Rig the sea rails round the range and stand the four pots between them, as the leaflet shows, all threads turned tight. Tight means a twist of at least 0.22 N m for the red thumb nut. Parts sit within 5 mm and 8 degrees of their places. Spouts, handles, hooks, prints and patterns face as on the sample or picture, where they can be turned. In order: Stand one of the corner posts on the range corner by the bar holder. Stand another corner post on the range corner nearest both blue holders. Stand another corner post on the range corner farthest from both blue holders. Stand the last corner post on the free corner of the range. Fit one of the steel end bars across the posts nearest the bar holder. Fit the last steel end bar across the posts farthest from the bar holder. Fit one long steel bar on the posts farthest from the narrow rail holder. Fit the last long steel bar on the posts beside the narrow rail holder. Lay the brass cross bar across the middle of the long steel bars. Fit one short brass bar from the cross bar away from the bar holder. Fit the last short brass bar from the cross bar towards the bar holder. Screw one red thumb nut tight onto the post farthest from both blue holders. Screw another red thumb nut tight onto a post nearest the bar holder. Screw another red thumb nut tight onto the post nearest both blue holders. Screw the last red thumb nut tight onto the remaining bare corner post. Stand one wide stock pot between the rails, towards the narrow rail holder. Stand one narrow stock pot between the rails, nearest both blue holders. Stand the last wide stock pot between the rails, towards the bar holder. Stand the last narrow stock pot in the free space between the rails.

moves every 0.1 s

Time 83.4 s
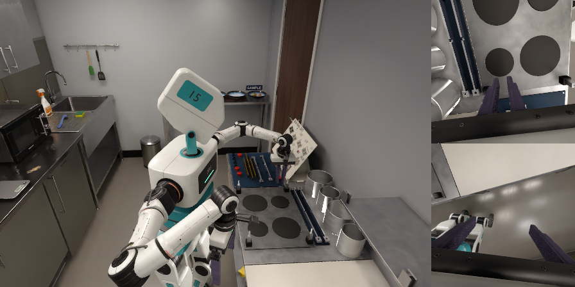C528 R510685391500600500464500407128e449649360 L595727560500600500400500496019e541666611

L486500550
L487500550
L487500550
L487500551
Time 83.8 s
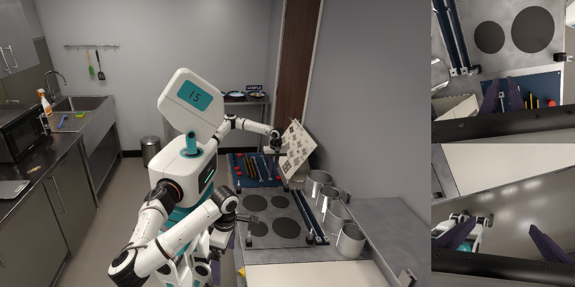C528 R510685391500600500464500407128e449649360 L590727579500600500400500496019e525659621

L487500551
L487500550
L487500550
L487500550e474492505
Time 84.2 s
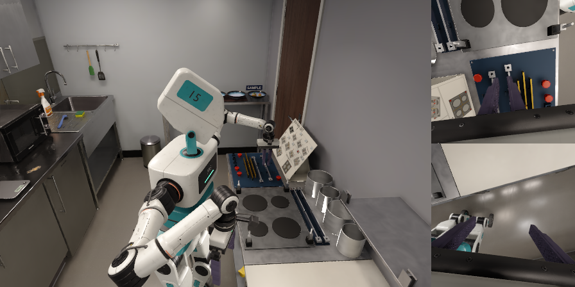C528 R510685391500600500464500407128e449649360 L583727605500600500400500496019e511652625

L487503547e479494503
L489508541
L493517528
L497525515
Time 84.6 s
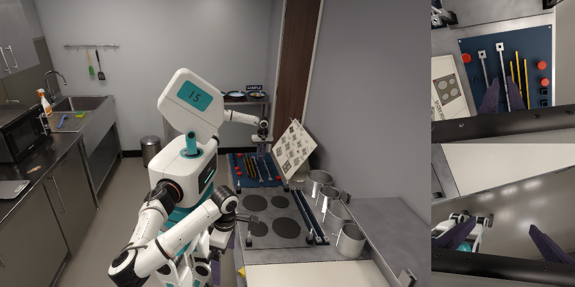C528 R510685391500600500464500407128e449649360 L578731622500600500400500496019e505650626

L499530506
L499530501
L500525500
L500518500
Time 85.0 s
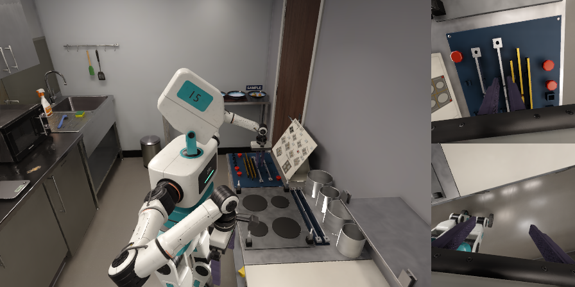C528 R510685391500600500464500407128e449649360 L578744623499600500400499496019e508651625

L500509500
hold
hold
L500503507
